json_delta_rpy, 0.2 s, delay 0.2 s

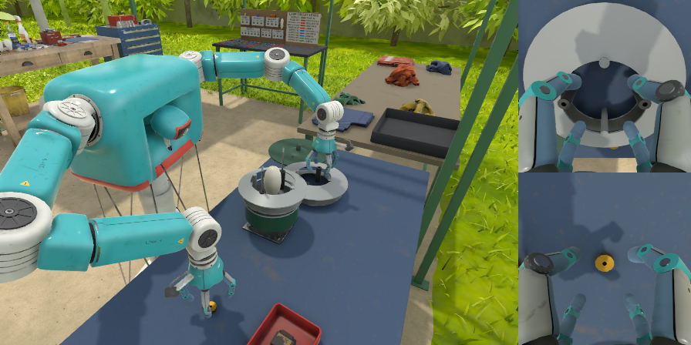R 389 -339 58, 1 -1 -100, -40 92 -1, 71, tips 0 -43 123, 42 0 123, 0 42 123, -42 0 123. L 565 246 114, 0 1 -100, 54 -84 -1, 71, tips 0 42 123, 42 0 123, 0 -42 123, -42 0 123. Base. Camera 629 -704 679, -26 80 -54, 95 31 1

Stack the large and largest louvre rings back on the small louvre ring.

{"left": {"position": {"x": -12.8, "y": 2.5, "z": -20.9}, "grip": 0.57}}
